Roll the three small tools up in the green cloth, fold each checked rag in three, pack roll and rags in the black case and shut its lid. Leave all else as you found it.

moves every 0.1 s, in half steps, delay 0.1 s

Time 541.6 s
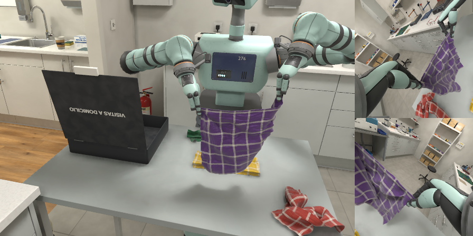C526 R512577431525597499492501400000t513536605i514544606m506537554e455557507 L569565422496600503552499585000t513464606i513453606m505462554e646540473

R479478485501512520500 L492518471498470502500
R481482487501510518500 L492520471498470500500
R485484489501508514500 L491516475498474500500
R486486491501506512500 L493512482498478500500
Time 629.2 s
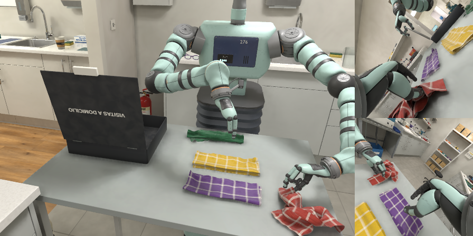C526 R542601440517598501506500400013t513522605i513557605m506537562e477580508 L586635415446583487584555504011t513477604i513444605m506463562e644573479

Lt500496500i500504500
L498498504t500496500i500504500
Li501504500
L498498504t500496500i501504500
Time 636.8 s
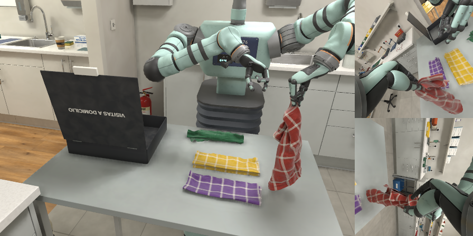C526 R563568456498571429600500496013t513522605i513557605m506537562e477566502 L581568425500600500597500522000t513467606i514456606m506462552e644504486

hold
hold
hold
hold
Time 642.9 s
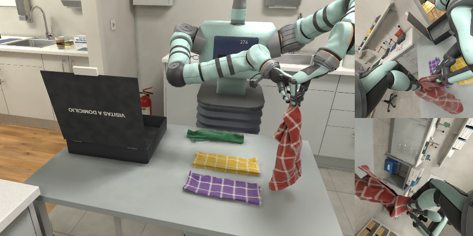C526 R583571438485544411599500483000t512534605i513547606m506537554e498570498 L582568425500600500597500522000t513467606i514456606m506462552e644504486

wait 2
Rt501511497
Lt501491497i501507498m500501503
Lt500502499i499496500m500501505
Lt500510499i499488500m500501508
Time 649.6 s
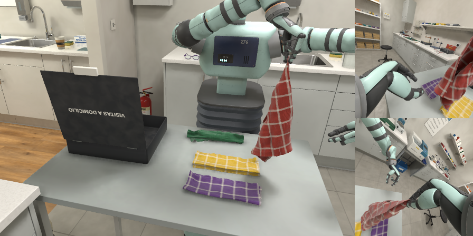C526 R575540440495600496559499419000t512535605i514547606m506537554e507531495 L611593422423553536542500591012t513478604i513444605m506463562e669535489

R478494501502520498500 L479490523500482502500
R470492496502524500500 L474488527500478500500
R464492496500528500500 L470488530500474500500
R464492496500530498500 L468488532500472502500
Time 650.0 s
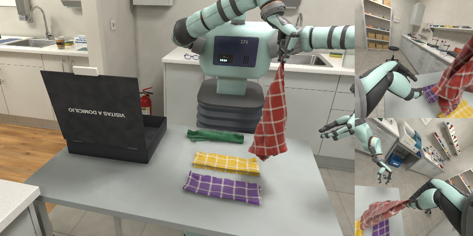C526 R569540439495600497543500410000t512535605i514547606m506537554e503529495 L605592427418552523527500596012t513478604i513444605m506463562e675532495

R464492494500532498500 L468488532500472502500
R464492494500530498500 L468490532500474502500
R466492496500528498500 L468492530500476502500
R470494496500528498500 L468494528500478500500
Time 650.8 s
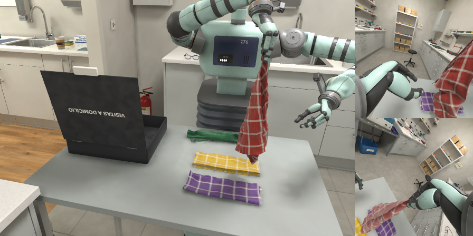C526 R556538436498600500499500400000t512535605i514547606m506537554e499523496 L592589437415551492491499600012t513478604i513444605m506463562e685555508

R472496496500530498500 L469488520498478502500
R472496496500530498500 L469490520498478500500
R472496496500530498500 L469490520500478500500
R472496498500530498500 L469490520500478502500
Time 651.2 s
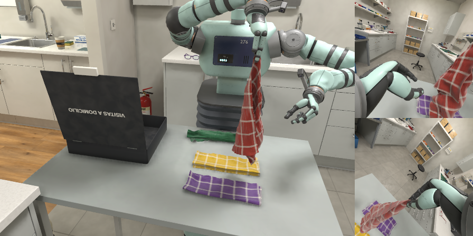C526 R550538434500600500476500403000t512535605i514547606m506537554e498520497 L586587441417551478474500596012t513478604i513444605m506463562e682567506

R472496498498532500500 L469490520498478502500
R476496497498532500500 L469490520498478500500e455566481
R478498499500530500500 L469490516500480500500e445574483
R482496501500530500500 L469492512500480500500e439570484
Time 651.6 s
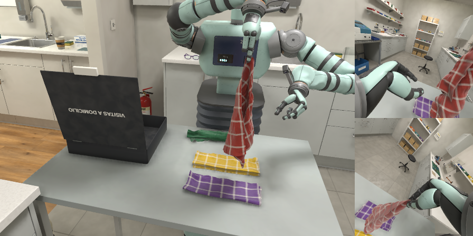C526 R545538433500600500453500412000t512535605i514547606m506537554e500517498 L579586444421549464458500591012t513478604i513444605m506463562e672582503

R486496501500530500500 L469492510500482498500e437560484
R488496501500530500500 L471492508500482498500e435554486
R488496501500530500500 L471492508500482500500e431552488
R488496501500530500500 L471492508498482500500e426550492
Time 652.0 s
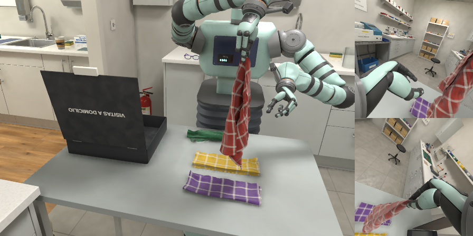C526 R542538432500600500433500425000t512535605i514547606m506537554e505514499 L573584445427550453446499584012t513478604i513444605m506463562e658594500

R488496501500530500500 L472492506498482500500e424546497
R488496501500532500500 L472490506500482500500e422540501
R488496501500532500500 L471490508500482498500e420536503
R488496501498530500500 L471492508500482500500e419532507
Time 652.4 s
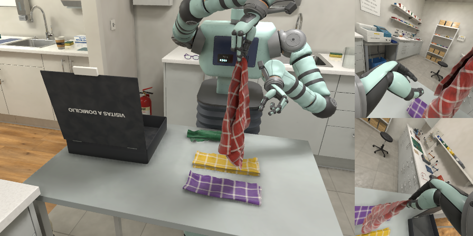C526 R540538431501600500417501444000t512535605i514547606m506537554e512512500 L567583446434550444435500576012t513478604i513444605m506463562e640604500

R488498501498530500500 L469492508500482500500e421528511
R488496503500528500500 L471492508498484500500e429522512
R490496503500522502500 L478492507498486500500e441516513
R494498502500518502500 L484494505500488500500
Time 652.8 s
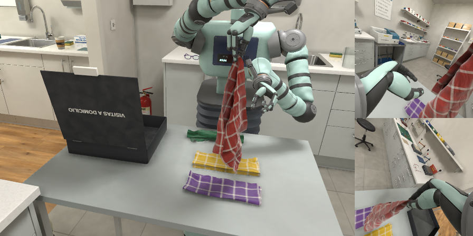C526 R538538431500600500407500462000t512535605i514547606m506537554e520513501 L562582447442550436426500567012t513478604i513444605m506463562e624609503

R496496504500514500500 L488494505500492500500
L492496506
R498498506
hold
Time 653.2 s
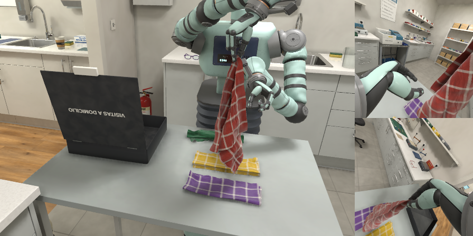C526 R538538431500600500405500468000t512535605i514547606m506537554e524514502 L560582447444550434423500564012t513478604i513444605m506463562e620610504

R496498504500502500500
hold
hold
hold
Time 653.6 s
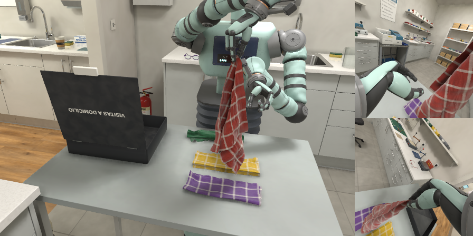C526 R537538431500600500405501469000t512535605i514547606m506537554e525515502 L560582447444550434423500564012t513478604i513444605m506463562e620610504

hold
hold
L498498500
hold
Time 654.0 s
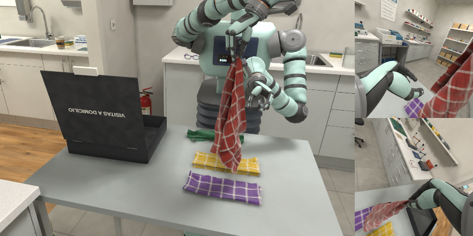C526 R537538431500600500405500469000t512535605i514547606m506537554e525515502 L560582447444550434424500564012t513478604i513444605m506463562e620610504

hold
hold
hold
hold
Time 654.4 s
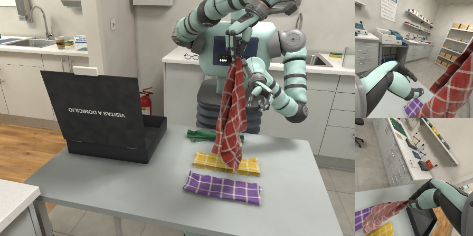C526 R537538431500600500405500469000t512535605i514547606m506537554e525515502 L560582447444550434424500564012t513478604i513444605m506463562e620610504

R498496506
hold
hold
hold
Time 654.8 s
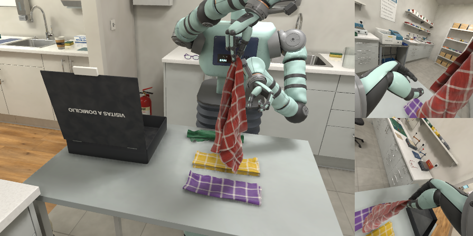C526 R537538431500600500405500469000t512535605i514547606m506537554e525514502 L560582447444550434424500564012t513478604i513444605m506463562e620610504

hold
hold
hold
L500498498500502500500
L500500492500506500500e514498497
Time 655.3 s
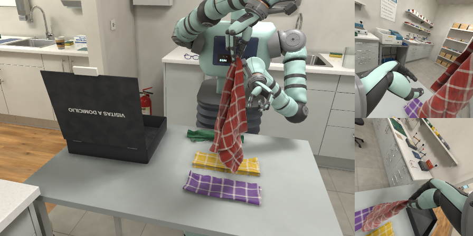C526 R537538431500600500405500469000t512535605i514547606m506537554e525514502 L560582447444550434424500565012t513478604i513444605m506463562e621610503

L499502486498510502500e522496495
L499504480498512502500e533492492
L500506474498516502500e539490490
L500506470496520504500e543490493
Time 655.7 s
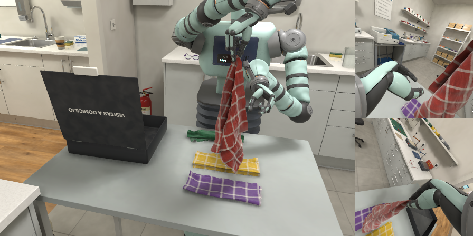C526 R537537431500600500405500469000t512535605i514547606m506537554e525514502 L560583442438549438429500571012t513478604i513444605m506463562e627608502

L498508468496520504500e540492494
L498506470498520504500e534490494
L494508474498518502500e531488492
L485510477498516502500
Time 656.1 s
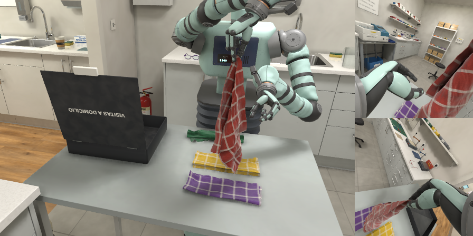C526 R537538431500600500405500469000t512535605i514547606m506537554e525514502 L559586435428546448441499581012t513478604i513444605m506463562e634606501

L479510481498514504500
L475512482498512502500
L473514486498508500500
L473512488
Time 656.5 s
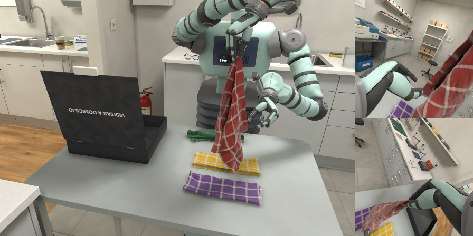C526 R538538431500600500405500469000t512535605i514547606m506537554e525514502 L554589431423544454449500586012t513478604i513444605m506463562e636604498

L477508489
L478506493
L484504495
L490502497
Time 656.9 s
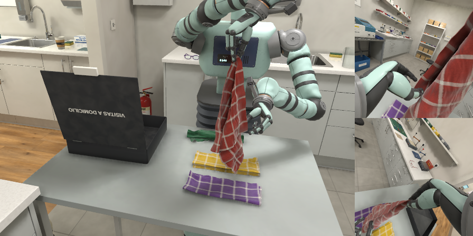C526 R537538431500600500405500469000t512535605i514547606m506537554e525514502 L550592428423544455450500586012t513478604i513444605m506463562e632604497

L494500500
hold
hold
hold
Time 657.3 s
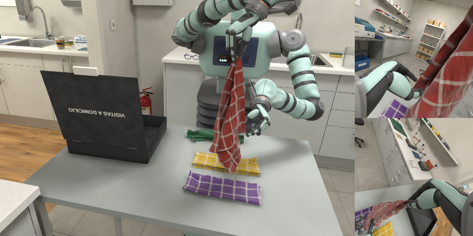C526 R537538431500600500405500469000t512535605i514547606m506537554e525514502 L549592427423544455449500586012t513478604i513444605m506463562e632604497

hold
R498498506
hold
hold
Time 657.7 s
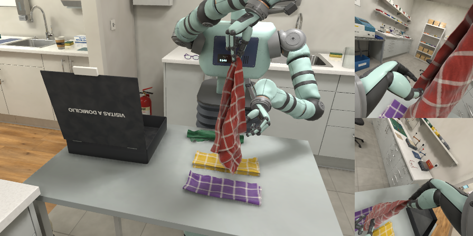C526 R537538431500600500405500469000t512535605i514547606m506537554e526514502 L549592427423544455449500586012t513478604i513444605m506463562e632604497

hold
hold
hold
hold
Lt500496500i500505500
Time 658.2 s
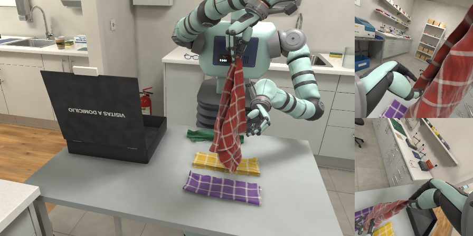C526 R537538431500600500405500469000t512535605i514547606m506537554e526514502 L549592427423544455449500586012t513478604i513444605m506463562e632604497

L498496504
Li500506500
Lt500497501i501506500
Li501506500
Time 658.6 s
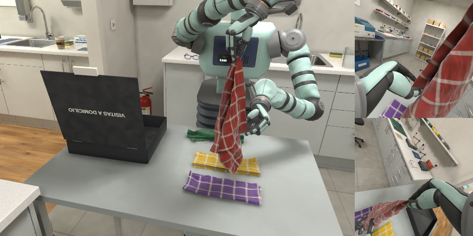C526 R537538431500600500405500469000t512535605i514547606m506537554e526514502 L549592427423544454449500586005t513474604i513450606m506463562e632604497

Lt500496500i501506500
Lt500494500i501506500
Lt500494500i501506499
Lt500495500i501506498
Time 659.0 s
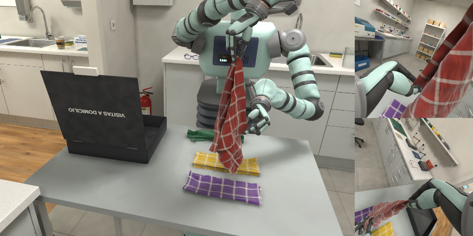C526 R537538431500600500405500469000t512535605i514547606m506537554e526514502 L549592427423544455449500586000t513469605i514456606m506463562e632604497

L498498504t500493499
Lt500492499
L498496504t500494498
L498496506t500490497i501510497m500500497
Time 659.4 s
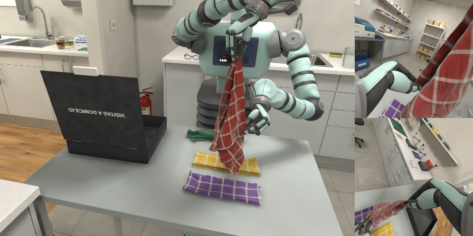C526 R537538431500600500405500469000t512535605i514547606m506537554e526514502 L549592427423544455449500586000t513467606i514455606m506463562e631604497

Le504494494
Lt501490497
Lm500500497
Li502510496
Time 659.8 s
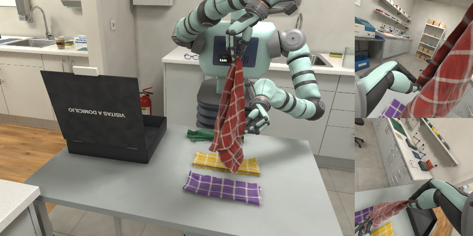C526 R538538431500600500405500469000t512535605i514547606m506537554e526514502 L548592428423544454449500586000t512468606i514456606m506463559e632603496

Lm500500497
Lm500500497
hold
Lm500500498
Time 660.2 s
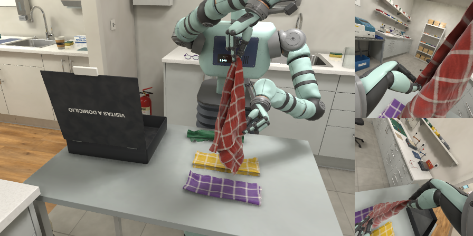C526 R537538431500600500405500469000t512535605i514547606m506537554e526514502 L548592428423544454449500586000t513467605i514455606m506463555e632603497

hold
hold
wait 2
R494500504498496502500 L502494500500504498500
R490502501498492502500 L508490496500506494500
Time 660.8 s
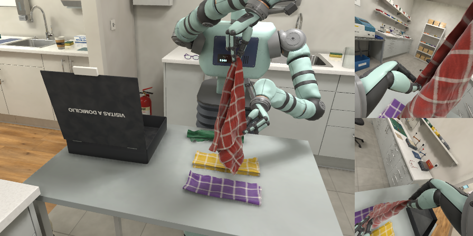C526 R537538431500600500405499468000t512535605i514547606m506537554e524514501 L549592428422544456451500587000t513467605i514455606m506463554e633603496

R484504501498488502500 L515484491499508490500
R480506499496482504500e444488495 L519482487499510488500
R476508497494478506500e438494494 L523478483501514484500
R472508494494476506500e440504492 L525474481499516480500
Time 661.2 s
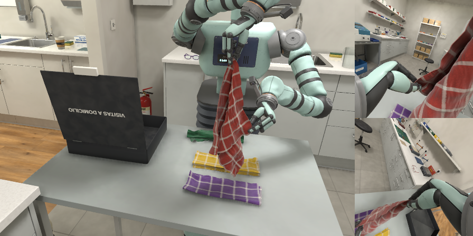C526 R533540429496600496411495456000t512535605i514547606m506537554e512512500 L553589425423552462458505591000t513467605i514455606m506463554e639597492

R473512490494476506500 L523472477497516478500
R473516488494478506500 L518474475497514478500
R475514486494480506500 L514472475497514478500
R475514484494482508500 L510472475497514476500
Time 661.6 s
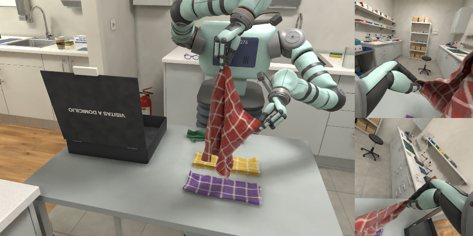C526 R528543425493599491420488441000t512535605i514547606m506537554e500515499 L558584419429564469470513595000t513467605i514455606m506463554e644586486

R473516484492480508500 L510472475495514476500
R473516484492480506500 L510472475495514476500
R473516484492480506500 L508474472495514476500
R473518482492480508500 L504474472493512476500e495450478
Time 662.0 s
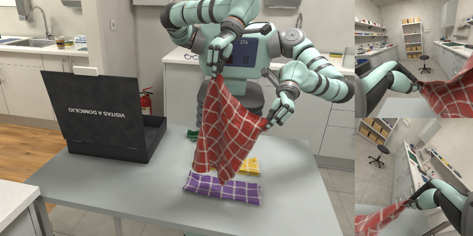C526 R522548421489598483431480431000t512535605i514547606m506537554e491519499 L560579412440575474484520597000t513467605i514455606m506463554e645576480

R471522478492480506500 L500474470491510475500
R469522474492478504500 L496474466491508475500
R468522472490476505500 L492476465491508475500
R468522472490478505500 L492476465490508473500
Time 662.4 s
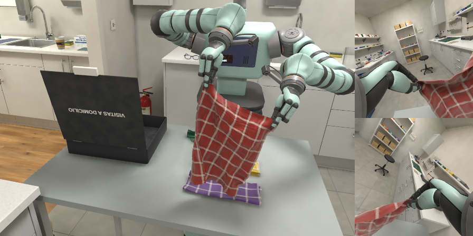C526 R515553414488596475445473421000t512535605i514547606m506537554e483526499 L560575404453584473496528596000t513467605i514455606m506463554e641566476

R470524472490478503500 L492476465490508473500
R472524472490478503500 L492476465489508475500
R474524472488478503500 L490480465487506479500
R476526471488476503500 L488484463485504481500
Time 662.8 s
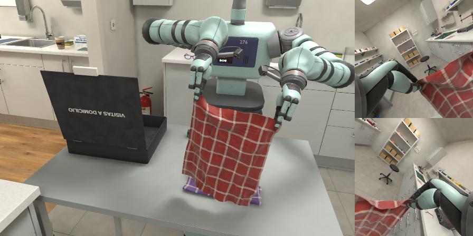C526 R509559406490593466459465416000t512535605i514547606m506537554e476532500 L559571395468589468507536593000t513467605i514455606m506463554e634560473

R478526469488476503500 L486486463485504481500
R480526469488478503500 L488486463485502483500
R482522473488480501500 L488488469487502485500
R485518479490482501500 L489490475489502487500
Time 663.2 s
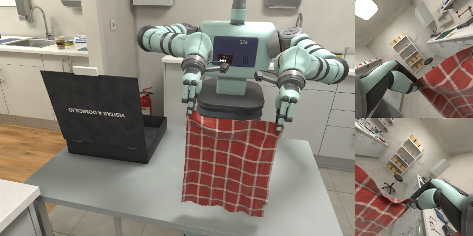C526 R505565399495590457475457413000t512535605i514547606m506537554e472538501 L556569386479589460515543589000t513467605i514455606m506463554e626556471

R489512485492488502500 L493492484490502491500
R492508492494492500500 L497494490492502494500
R498502496 L500494496
hold
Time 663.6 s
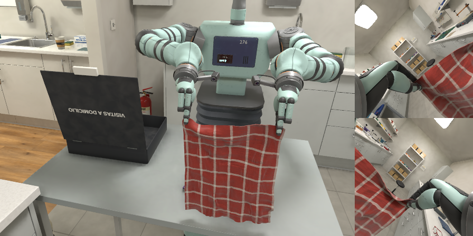C526 R503568395498588453481453414000t512535605i514547606m506537554e471540502 L555568383484588456519547586000t513467605i514455606m506463554e623554470

hold
hold
hold
hold
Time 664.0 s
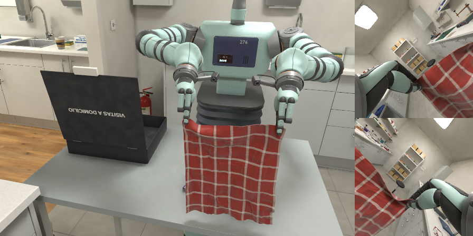C526 R503568395498588453481453414000t512535605i514547606m506537554e471541502 L555568383483588456519547586000t513467605i514455606m506463554e623554470

R502496504
R504498502
L504496504
R502496504
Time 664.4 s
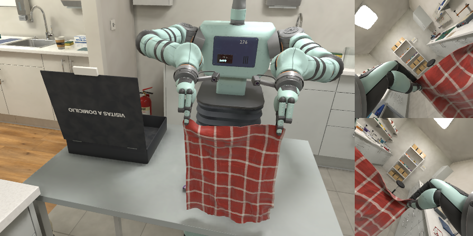C526 R503568395498588453481453414000t512535605i514547606m506537554e471541501 L555568383483588456518547586000t513467605i514455606m506463554e623554470

hold
hold
hold
hold
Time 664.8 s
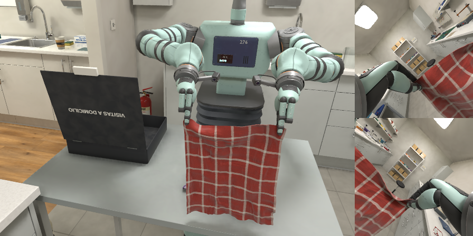C526 R503568395498588453481453414000t512535605i514547606m506537554e471541502 L556568383483588456518547586000t513467605i514455606m506463554e623554470

hold
hold
hold
hold
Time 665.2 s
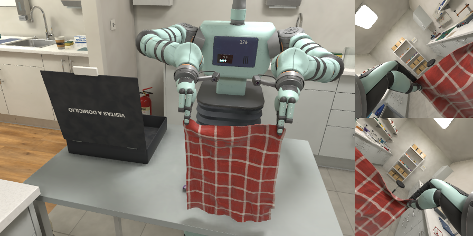C526 R503568395498588453481453414000t512535605i514547606m506537554e471541502 L556568383483588456518547586000t513467605i514455606m506463554e623554470

hold
hold
hold
R500502500 L500502502
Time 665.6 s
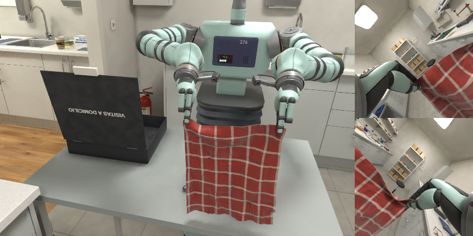C526 R503568395498588453481453414000t512535605i514547606m506537554e471541502 L556568383483588456518547586000t513467605i514455606m506463554e623554470

R500508498 L500508500
R498516498 L500514500
R498520498 L502520500
R500524502 L502526504
